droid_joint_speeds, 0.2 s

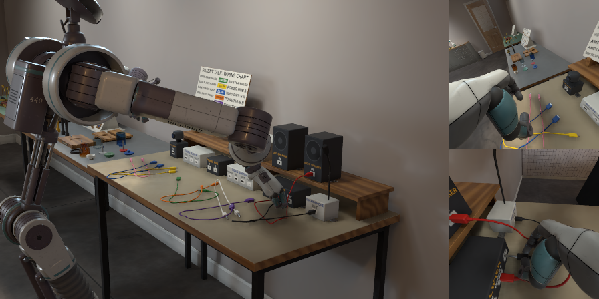R joints 89 38 -103 92 -135 88 -2, 757 -239 820, 48 10 -87, -19 -96 -21, 0, tips 23 42 133, 27 70 137, 9 56 78. L joints 125 78 -122 123 -129 95 -37, 573 512 1036, 25 0 -97, 0 -100 0, 20, tips 24 -30 134, 25 -87 135, 8 -54 93. Torso joints 523. Base. Camera -589 -1731 1571, 57 78 -26, 81 -59 0

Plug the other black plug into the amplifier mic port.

[0.00, -0.01, 0.01, -0.03, 0.01, -0.01, -0.02, 1.00, -0.001, 0.005, -0.003, -0.001, -0.006, -0.007, 0.000, 0.000, 0.000, 0.00, 0.00, 0.00, -0.01, 0.00, 0.00, 0.00, 0.83, 0.000, 0.000, 0.000, 0.000, 0.000, 0.000, 0.000, 0.000, 0.000, 0.000, 0.000, 0.000, 0.00]
